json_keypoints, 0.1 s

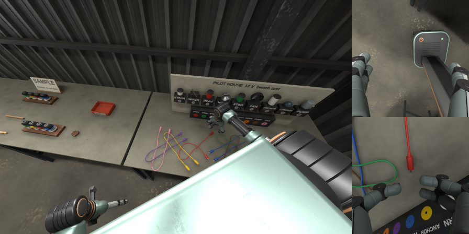R 389 -477 69, 3 -14 -99, 97 23 0, 26, tips 0 -22 129, 12 21 130, -12 21 131. L 232 247 131, 0 -1 -100, -9 -100 1, 126, tips 0 75 145, 12 -74 147, -12 -74 147. Base. Head -26 53. Camera 118 -34 798, 54 -26 -80, -44 -90 0
{"right": {"points": [384.9, -460.1, 188.1, 366.4, -482.2, 69.4, 411.4, -471.5, 69.4], "thumb": [0.0, -22.1, 129.1], "index": [11.5, 21.3, 130.3], "middle": [-11.5, 21.2, 130.6]}, "left": {"points": [232.8, 248.9, 251.5, 226.0, 174.6, 132.4, 238.7, 320.1, 130.5], "thumb": [0.0, 75.1, 145.4], "index": [11.5, -74.1, 146.5], "middle": [-11.5, -74.1, 146.5]}, "base": [0.0, 0.0, 0.000], "head": [-0.451, 0.931]}

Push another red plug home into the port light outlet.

{"right": {"points": [385.6, -460.2, 187.9, 366.8, -482.3, 69.1, 412.0, -471.5, 69.1], "thumb": [0.0, -22.0, 129.1], "index": [11.5, 21.8, 130.4], "middle": [-11.5, 21.3, 130.5]}, "left": {"points": [233.4, 248.7, 251.3, 226.5, 174.5, 132.3, 239.2, 320.0, 130.4]}, "base": [0.4, -0.2, 0.000]}
